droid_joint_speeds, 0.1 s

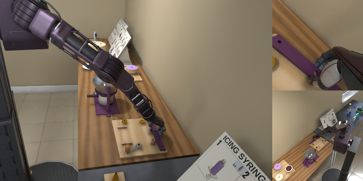R joints 57 27 -122 40 30 -16 100, 571 -277 24, 1 0 -100, 97 -23 1, 24, tips 12 21 104, 18 57 105, 4 58 105, -11 57 102, -23 54 92. Torso joints 840. Base. Camera 48 -934 707, 44 76 -48, 89 -45 10

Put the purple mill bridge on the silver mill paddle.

[0.21, 0.27, 0.08, 0.58, -0.13, -0.29, 0.01, 0.89, 0.000, 0.000, 0.000, 0.000, 0.000, 0.000, 0.000, 0.000, 0.000, 0.000, 0.000, 0.000, 0.000, 0.000, 0.000, 0.000, 0.000, 0.000, 0.00]
